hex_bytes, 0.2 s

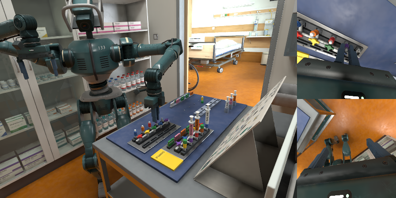R -483 153 754, 0 100 0, -97 0 -23, 110. L 7 396 737, 0 100 0, 51 0 86, 12. Base. Camera 465, -3 37 93, 100 7 0

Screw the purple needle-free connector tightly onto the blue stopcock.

8008008008008008000008008008007FF8008E0E81800800800
